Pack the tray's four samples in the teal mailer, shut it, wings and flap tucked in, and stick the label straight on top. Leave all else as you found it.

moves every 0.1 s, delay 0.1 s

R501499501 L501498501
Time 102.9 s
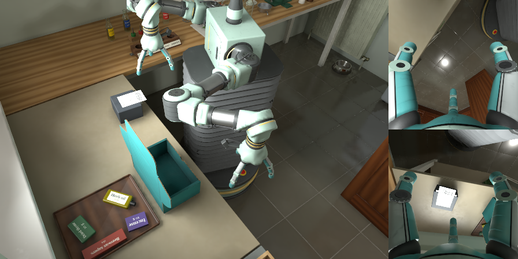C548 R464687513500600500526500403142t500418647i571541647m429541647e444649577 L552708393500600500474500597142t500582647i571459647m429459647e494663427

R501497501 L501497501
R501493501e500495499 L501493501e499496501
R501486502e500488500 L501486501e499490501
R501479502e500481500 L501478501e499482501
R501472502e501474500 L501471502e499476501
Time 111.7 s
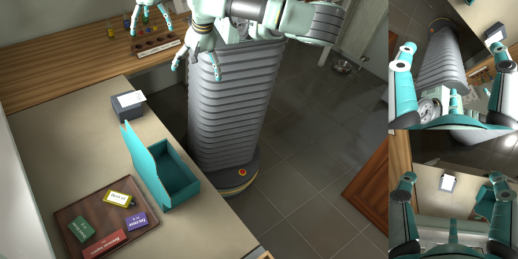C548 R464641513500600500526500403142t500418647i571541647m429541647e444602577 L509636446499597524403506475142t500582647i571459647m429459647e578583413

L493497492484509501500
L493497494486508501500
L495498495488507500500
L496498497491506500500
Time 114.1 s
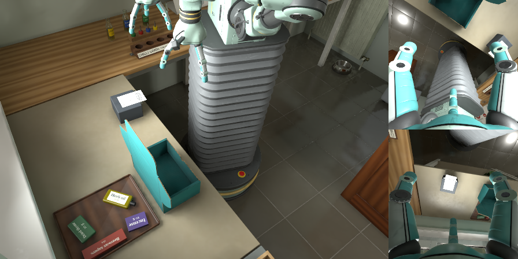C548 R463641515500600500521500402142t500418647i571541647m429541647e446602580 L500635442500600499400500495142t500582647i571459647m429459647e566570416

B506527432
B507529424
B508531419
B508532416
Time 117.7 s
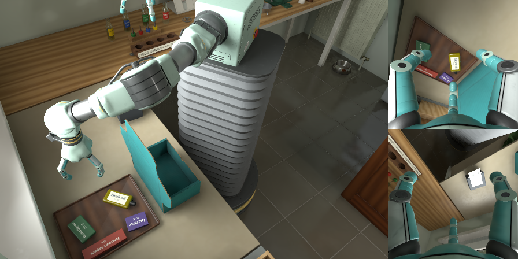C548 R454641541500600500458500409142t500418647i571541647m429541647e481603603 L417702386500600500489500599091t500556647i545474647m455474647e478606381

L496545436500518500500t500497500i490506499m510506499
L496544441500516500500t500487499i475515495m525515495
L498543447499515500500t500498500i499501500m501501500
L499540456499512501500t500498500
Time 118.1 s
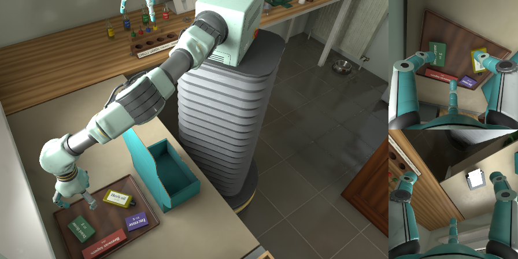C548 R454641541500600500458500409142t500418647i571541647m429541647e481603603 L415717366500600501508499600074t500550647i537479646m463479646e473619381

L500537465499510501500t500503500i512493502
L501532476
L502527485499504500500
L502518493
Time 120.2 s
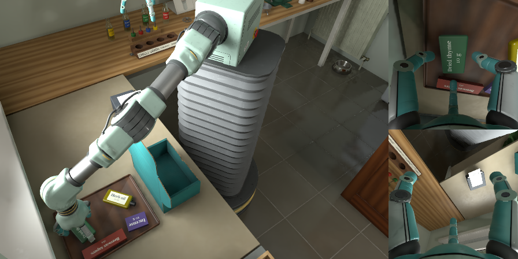C548 R454641541500600500458500409142t500418647i571541647m429541647e481603603 L414735352500600500521500598081t500548646i542476647m458476647e466640385

L502506501
L502506501
L502505501
L502505501
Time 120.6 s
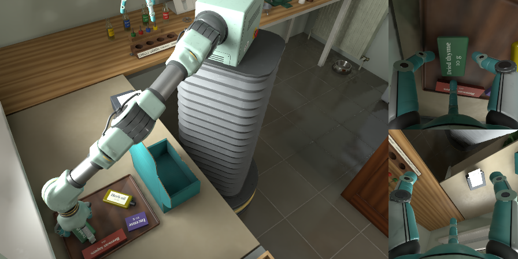C548 R454641541500600500458500409142t500418647i571541647m429541647e481603603 L414738353500600500521500598081t500548646i542476647m458476647e465642386

L502504501
L502504501
L502503501
L502503501
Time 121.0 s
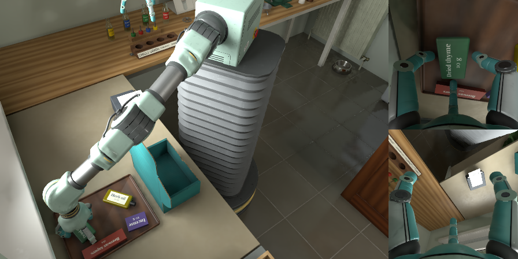C548 R454641541500600500458500409142t500418647i571541647m429541647e481603603 L414740352500600500521500598081t500548646i542476647m458476647e465644387

L502503501
L502498501m500499500
hold
Li500499500
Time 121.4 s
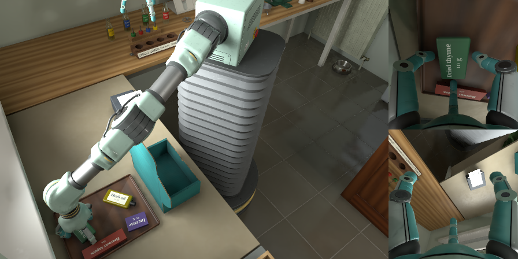C548 R454641541500600500458500409142t500418647i571541647m429541647e481603603 L414740352500600500521500598081t500548646i542476647m458476647e465645387

hold
hold
Lm500499500
Lt500492500i493504500m507504500
Lt500488500i490506500m510506500
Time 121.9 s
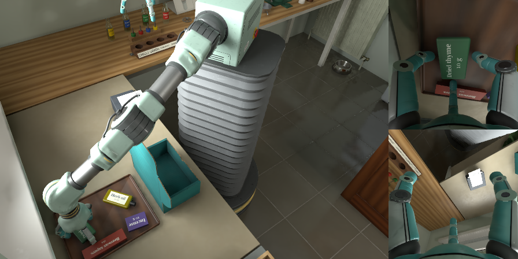C548 R454641541500600500458500409142t500418647i571541647m429541647e481603603 L414740352500600500521500598081t500548646i542476647m458476647e465645387

L502497502t500488500i490506500m510506500
Lt500489500i490506500m510506500
Lt500498499i497502499m503501499
L502498501t500494498i491506497m509505497
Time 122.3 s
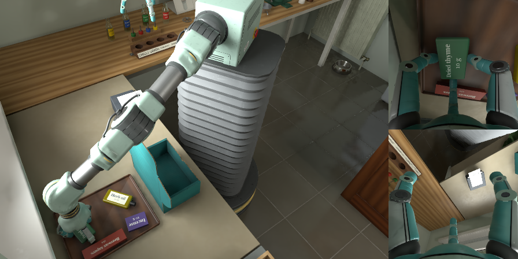C548 R454641541500600500458500409142t500418647i571541647m429541647e481603603 L414740353500600500521500598062t500538647i534480647m466480647e465644387

Lt500489496i484510494m515509494
Lt500487496m516509495
Lm513508496
Li486511496m509505498
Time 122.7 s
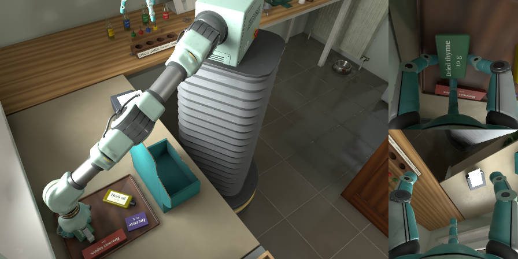C548 R454641541500600500458500409142t500418647i571541647m429541647e481603603 L414740352500600500521500598056t500537646i532480646m471484645e465644387

Li486512496
hold
Li487513496
hold
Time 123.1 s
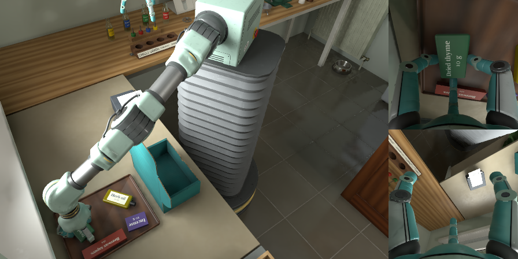C548 R454641541500600500458500409142t500418647i571541647m429541647e481603603 L414740352500600500521500598056t500537646i532480646m471483645e465644387

hold
L503486504500498500500i487514495m509504498
L503473508500496500500
L504457518500491500500
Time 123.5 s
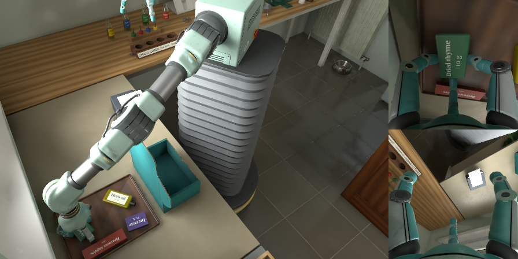C548 R454641541500600500458500409142t500418647i571541647m429541647e481603603 L414739353500600500521500598056t500537646i533481646m471483645e465644387

L506446530500485499500
L508440544501479498500
L509438554501474497500
L510440562501470497500i487514495m507505498
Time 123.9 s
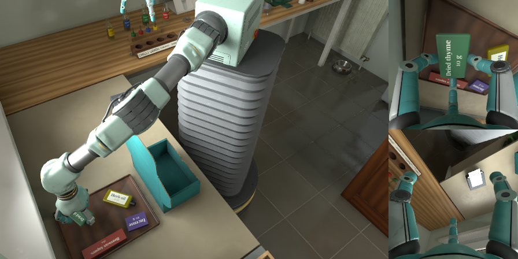C548 R454641541500600500458500409142t500418647i571541647m429541647e481603603 L415723362501600500505500600056t500537646i533481646m472483645e470627382

L511443566501467497500
L513445569500465496500
L515448570500464496500
L517450571500463495500
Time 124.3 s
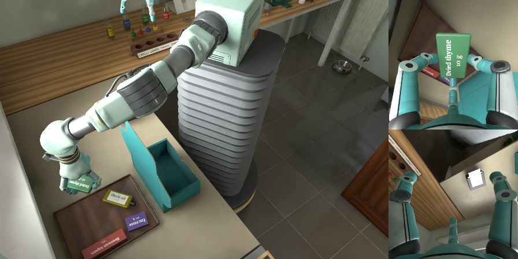C548 R454641541500600500458500409142t500418647i571541647m429541647e481603603 L418706382505600501471500596056t500538646i533481646m472484645e475611381

L519451572500462495500e507478503
L521453572500460495500i487515494m506504498
L524454571500459494500
L529456570500458494500
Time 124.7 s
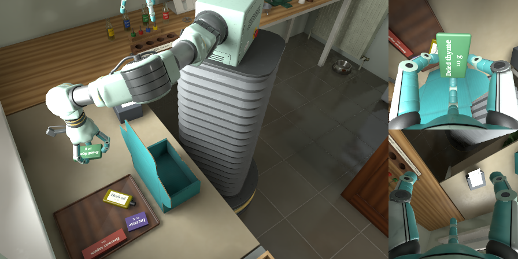C548 R454641541500600500458500409142t500418647i571541647m429541647e481603603 L424691404509600503436503577056t500538646i533482646m472484645e479601382

L533458569500457492500
L538462566500456492500i487514495m505503499
L543466561500455490500
L547473552500454490500
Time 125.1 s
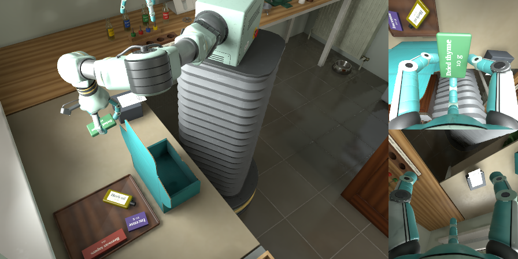C548 R454641541500600500458500409142t500418647i571541647m429541647e481602603 L433679425514599508409510541057t500538646i534482646m472484645e480597383

L551479543500454489500
L554488530500454488500m504503499
L557496518501455487500
L559508501501455486500
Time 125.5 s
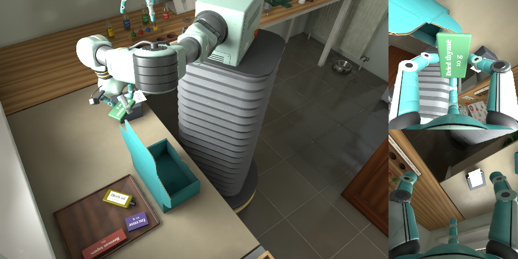C548 R454641541500600500458500409142t500418647i571541647m429541647e481602603 L449673438519597515402521494057t500538646i534482646m472484646e484595382

L560518485501456486500
L559529469499458487500t501487497m503504499
L555537458497461489500
L549545450493465493500e541491500
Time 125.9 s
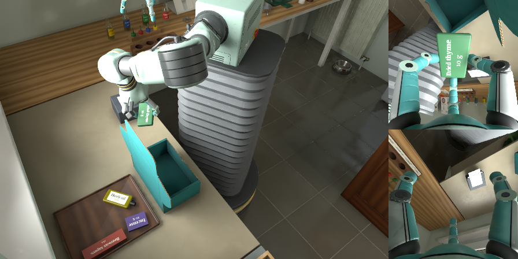C548 R454641541500600500458500409142t500418647i571541647m429541647e481603603 L466679434524594525419534452057t500538646i534482646m471484646e499590381

L543549447490468498500t501487497i486515494m503503499
L535554446485472503500
L529555447481476508500
L522555453479481511500e505515493
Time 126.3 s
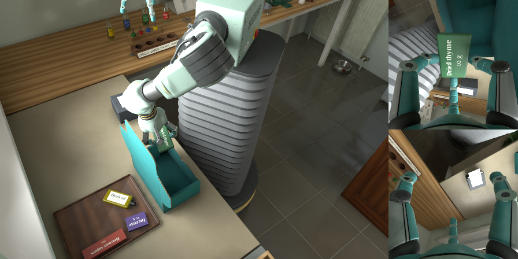C548 R454641541500600500458500409142t500418647i571541647m429541647e481603603 L479695417517596523442529424057t500538646i533482646m471484646e511587381

L517552461480485512500e507526488
L510547473484489511500
L506541482488493509500
L502528490492496506500
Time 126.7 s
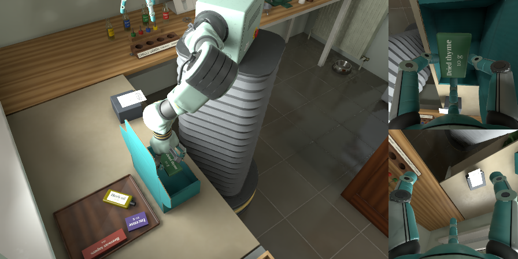C548 R454641541500600500458500409142t500418647i571541647m429541647e481603603 L483711404504600505454506412057t500539646i533482646m471484646e514593378

hold
hold
hold
hold
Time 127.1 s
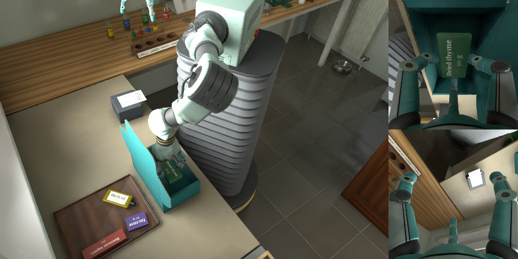C548 R454641541500600500458500409142t500418647i571541647m429541647e481603603 L483717402500600500456500410057t500539646i533482646m471484646e515601376

hold
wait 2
L501500500
L502500499
hold
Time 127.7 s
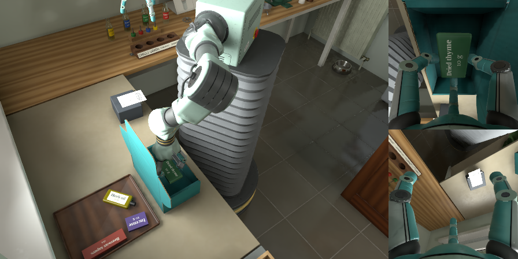C548 R454641541500600500458500409142t500418647i571541647m429541647e481603603 L483717402500600500456500410057t500539646i533482646m471484646e515601375

hold
hold
hold
L498510502500499500500
L496522503
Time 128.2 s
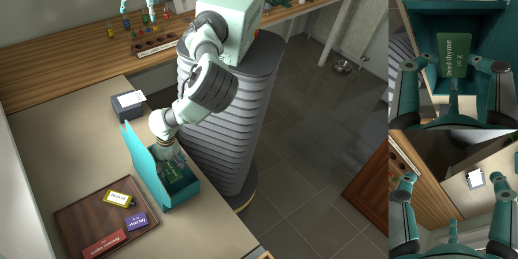C548 R454641541500600500458500409142t500418647i571541647m429541647e481603603 L483717402500600500456500410057t500539646i533482646m471484646e515601375

L495536503500499500500
L498543502500499500500
L500544501
L501540501
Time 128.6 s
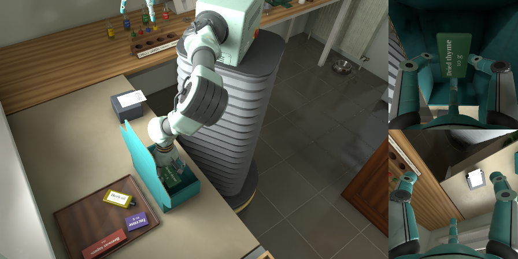C548 R454641541500600500458500409142t500418647i571541647m429541647e481603603 L482728403500600500457500410057t500539646i533482646m471484646e510610373

L501532501
L501524501t501490497i489510496m502502499
L501515501t500496499i497504499m501501500
Lt500501500i501500500m499500500
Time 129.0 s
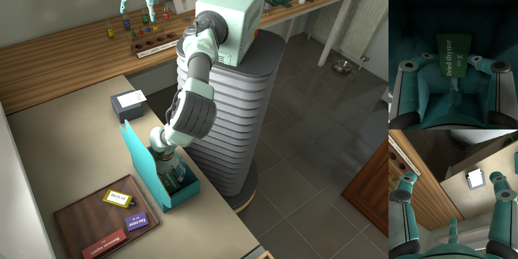C548 R454641541500600500458500409142t500418647i571541647m429541647e481603603 L482739403500600500457500410057t500539646i533482646m471484646e505620372

Lt500502500i502499500m498499500
Lt500503500i503499500m497498500
Lt500504500i504498500m496497500
Lt500505500i505497500m493495500
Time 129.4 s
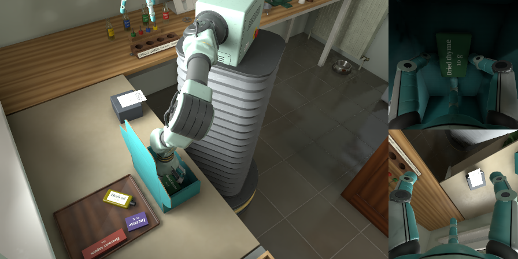C548 R454641541500600500458500409142t500418647i571541647m429541647e481603603 L482740403500600500457500410063t500542646i536480646m468483646e503621372

Lt500503500i503498500
Lm495496500
Li500499501m497498501
hold
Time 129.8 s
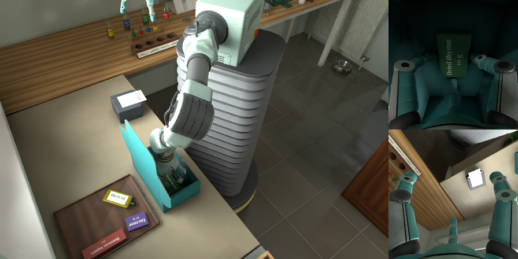C548 R454641541500600500458500409142t500418647i571541647m429541647e481603603 L482740403500600500457500410073t500545646i539478646m462479646e503621372

hold
L502488501
L501475503501500499500i500499500
L500457508503500498500
L499444514505500495500
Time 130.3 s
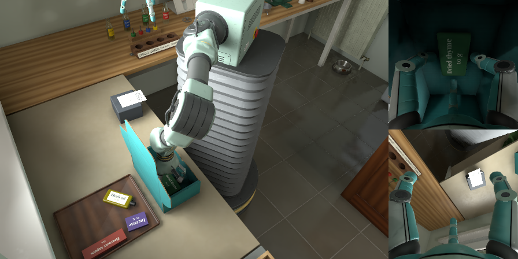C548 R454641541500600500458500409142t500418647i571541647m429541647e481603603 L482738403500600500457500410074t500545646i539478647m461478647e505620372

L496435524509500493500
L493432533512501490500
L489432543515502488500
L485435549517503487500
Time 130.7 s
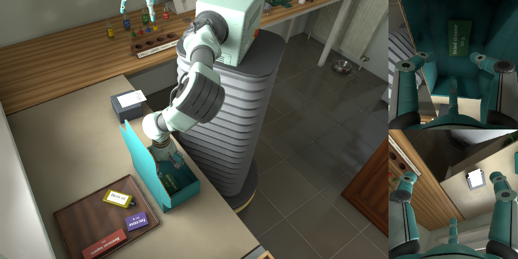C548 R454641541500600500458500409142t500418647i571541647m429541647e481603603 L481720409507600507458509410074t500545646i539477647m461478647e508606374

L480438553518505487500
L476441554517506489500
L469442554515509492500
L462444551512512495500
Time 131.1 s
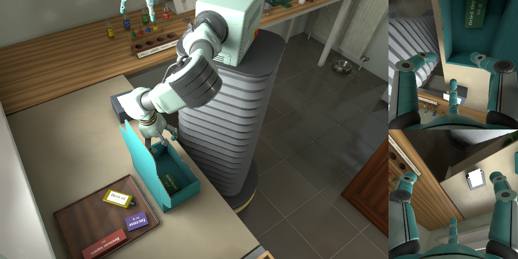C548 R454641541500600500458500409142t500418647i571541647m429541647e481603603 L475701424520595523457530415074t500545646i539477647m461478647e505598377

L453446545508516499500e457525500
L446449537505520503500m500499500
L437455525502525508500
L432462510500530512500
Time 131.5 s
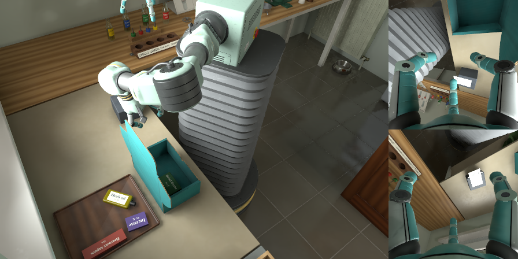C548 R454641541500600500458500409142t500418647i571541647m429541647e481602603 L462685438527592528446539426074t500545646i539477647m461478647e494603377

L433476490498535515500
L438489470498538516500
L451505452497539516500
L465517439498538514500
